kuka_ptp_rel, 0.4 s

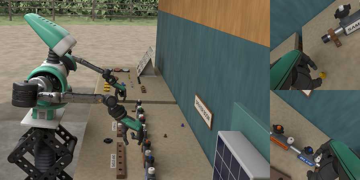R joints 46 104 -45 114 88 -47 18, 449 -445 1025, 1 0 -100, 100 0 1, 23, tips 15 20 124, 15 73 125, 6 43 74, -10 40 66, -22 39 60. L joints 57 104 -76 109 73 -31 28, 414 511 903, 1 1 -100, -99 -15 -1, 12, tips 15 -28 125, 15 -66 126, 7 -44 74, -10 -40 66, -22 -39 60. Torso joints 280. Base. Camera 355 -1710 1632, 7 96 -28, 100 -6 4

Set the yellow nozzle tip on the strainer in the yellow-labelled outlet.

R: PTP_REL {A1 0.02, A2 -0.07, A3 0.01, A4 -0.02, A5 -0.06, A6 -0.06, A7 0.03}
R: GRIP(23.1)
L: PTP_REL {A1 -0.88, A2 -1.86, A3 -0.95, A4 -2.01, A5 -1.40, A6 1.59, A7 0.69}
L: GRIP(12.7)
